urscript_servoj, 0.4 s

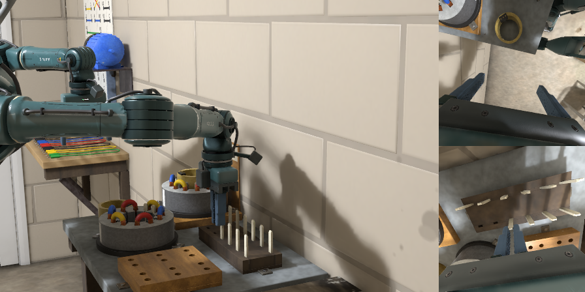R joints 90 33 -101 81 92 -79 -133, 534 -179 927, 0 0 -100, 1 -100 0, 9. L joints 118 69 -108 128 -78 90 -32, 348 268 1047, 2 1 -100, -100 0 -2, 110. Torso joints 417. Base. Camera -1 -1438 1367, 39 90 -20, 92 -40 -2
servoj([1.5784, 0.5808, -1.7668, 1.4128, 1.6111, -1.3832, -2.3227]) # right
rq_move(234) # right
servoj([2.0579, 1.1956, -1.8823, 2.2323, -1.3635, 1.5770, -0.5601]) # left
rq_move(0) # left
set_torso([0.417])
set_base([0.000, 0.000, 0.0000])

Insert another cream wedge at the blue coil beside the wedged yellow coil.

servoj([1.6567, 0.5939, -1.7146, 1.4434, 1.6566, -1.4848, -2.2915]) # right
rq_move(255) # right
set_base([0.000, 0.000, 0.0001])
